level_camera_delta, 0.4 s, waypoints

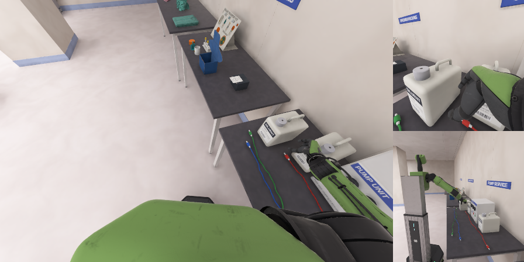R 522 624 305, -17 82 54, 82 -19 54, 40, tips 15 9 124, 15 84 125, 6 44 74, -10 40 66. Base. Head 4 58. Camera 783, 0 85 53, 100 0 0

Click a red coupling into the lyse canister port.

R504580459501519523499t500500500i500500500m500500500r500500500 B500500500
